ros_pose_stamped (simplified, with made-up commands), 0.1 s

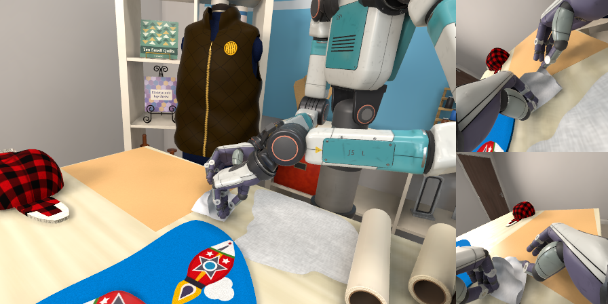R 404 95 826, 45 66 -60, 86 -49 11, 20, tips 15 30 122, 21 65 123, 4 66 123, -13 65 120, -28 67 108. L 384 193 793, 6 -5 -100, -86 50 -8, 0, tips 15 -50 120, 21 -55 121, 4 -46 121, -13 -48 120, -28 -50 106. Camera 481 741 1122, -15 -93 -32, -99 14 6
right_pose: {position: {x: 0.4035, y: 0.0952, z: 0.8260}, orientation: {x: -0.761, y: -0.470, z: -0.409, w: 0.182}}
right_gripper: {position: 0.0205}
right_thumb: {thumb_x: 0.0151, thumb_y: 0.0298, thumb_z: 0.1219}
right_index: {index_x: 0.0213, index_y: 0.0651, index_z: 0.1228}
right_middle: {middle_x: 0.0040, middle_y: 0.0655, middle_z: 0.1228}
right_ring: {ring_x: -0.0127, ring_y: 0.0655, ring_z: 0.1199}
right_little: {little_x: -0.0275, little_y: 0.0672, little_z: 0.1076}
left_pose: {position: {x: 0.3843, y: 0.1931, z: 0.7930}, orientation: {x: -0.498, y: 0.866, z: -0.037, w: 0.012}}
left_gripper: {position: 0.0000}
left_thumb: {thumb_x: 0.0146, thumb_y: -0.0496, thumb_z: 0.1195}
left_index: {index_x: 0.0209, index_y: -0.0554, index_z: 0.1212}
left_middle: {middle_x: 0.0039, middle_y: -0.0465, middle_z: 0.1208}
left_ring: {ring_x: -0.0127, ring_y: -0.0481, ring_z: 0.1199}
left_little: {little_x: -0.0278, little_y: -0.0501, little_z: 0.1059}

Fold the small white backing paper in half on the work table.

right_pose: {position: {x: 0.4017, y: 0.0749, z: 0.8324}, orientation: {x: -0.754, y: -0.481, z: -0.405, w: 0.190}}
right_gripper: {position: 0.0202}
right_thumb: {thumb_x: 0.0150, thumb_y: 0.0293, thumb_z: 0.1218}
right_index: {index_x: 0.0214, index_y: 0.0648, index_z: 0.1228}
right_middle: {middle_x: 0.0041, middle_y: 0.0655, middle_z: 0.1228}
right_ring: {ring_x: -0.0127, ring_y: 0.0655, ring_z: 0.1198}
right_little: {little_x: -0.0277, little_y: 0.0679, little_z: 0.1071}
left_pose: {position: {x: 0.3823, y: 0.1953, z: 0.7878}, orientation: {x: -0.499, y: 0.866, z: -0.034, w: 0.008}}
left_thumb: {thumb_x: 0.0227, thumb_y: -0.0835, thumb_z: 0.0933}
left_index: {index_x: 0.0198, index_y: -0.0321, index_z: 0.1102}
left_middle: {middle_x: 0.0053, middle_y: -0.0372, middle_z: 0.1158}
left_little: {little_x: -0.0277, little_y: -0.0500, little_z: 0.1059}
